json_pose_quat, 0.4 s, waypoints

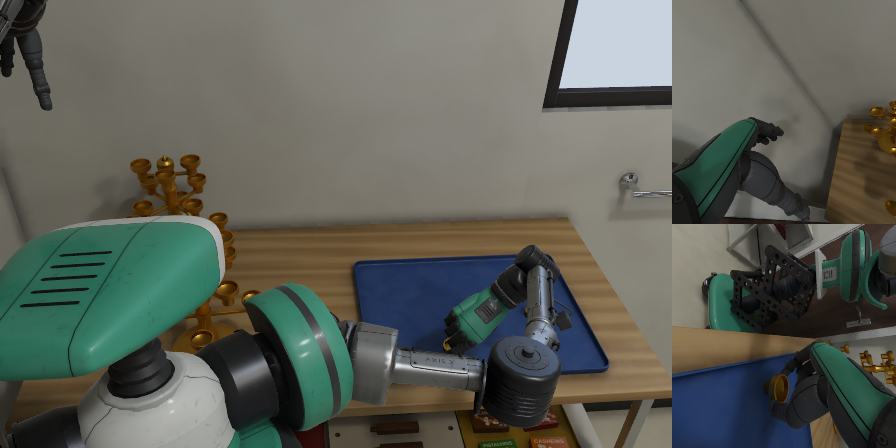R 127 -586 50, 45 11 -89, -24 97 0, 22, tips 15 21 124, 16 72 125, 7 44 64, -10 41 57, -22 40 51. L 478 -4 586, 11 3 -99, -95 -28 -12, 96, tips 15 12 123, 21 -106 124, 4 -106 125, -13 -107 122, -28 -104 102. Base. Camera -484 89 967, 68 -44 -58, -54 -84 1
{"right": {"position": [0.127, -0.586, 0.050], "rotation": [0.238, -0.120, 0.964, 0.028], "gripper": 0.022, "thumb": [0.015, 0.021, 0.124], "index": [0.016, 0.072, 0.125], "middle": [0.007, 0.044, 0.064], "ring": [-0.010, 0.041, 0.057], "little": [-0.022, 0.040, 0.051]}, "left": {"position": [0.478, -0.004, 0.586], "rotation": [0.047, -0.800, 0.597, -0.034], "gripper": 0.096, "thumb": [0.015, 0.012, 0.123], "index": [0.021, -0.106, 0.124], "middle": [0.004, -0.106, 0.125], "ring": [-0.013, -0.107, 0.122], "little": [-0.028, -0.104, 0.102]}, "base": [0.000, 0.000, 0.000]}

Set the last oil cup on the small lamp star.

{"right": {"position": [0.197, -0.550, 0.103], "rotation": [0.237, -0.085, 0.968, 0.019], "gripper": 0.007, "thumb": [0.017, 0.040, 0.120], "index": [0.017, 0.052, 0.120], "middle": [0.007, 0.045, 0.063], "ring": [-0.010, 0.043, 0.056], "little": [-0.021, 0.041, 0.051]}}
